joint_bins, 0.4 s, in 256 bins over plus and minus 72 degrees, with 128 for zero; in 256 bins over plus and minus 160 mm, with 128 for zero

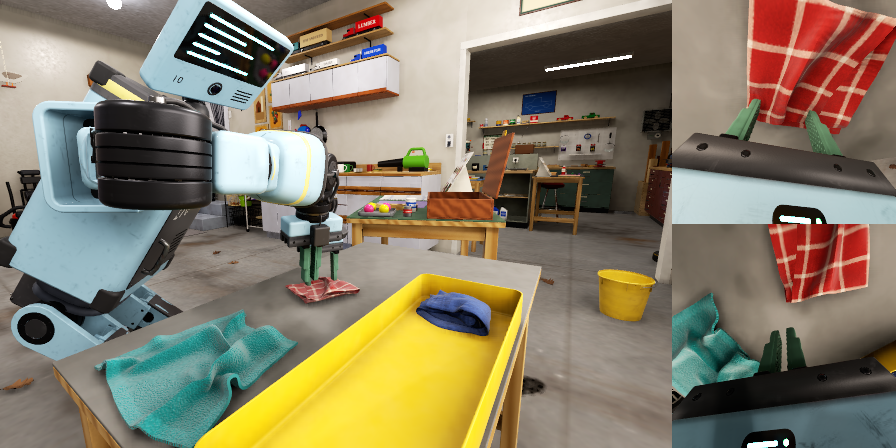R joints 122 62 -93 126 93 -82 -50, 412 -244 87, -7 13 -99, 92 39 -1, 9. L joints 111 2 -92 90 77 -87 18, 445 -70 15, 0 0 -100, -94 -34 0, 64. Torso joints 295. Base. Camera 395 -864 302, 11 98 -18, 99 -12 -2

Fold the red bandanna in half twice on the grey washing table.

128 128 128 128 128 128 128 22 127 127 128 130 127 128 131 190 128 128 128 128
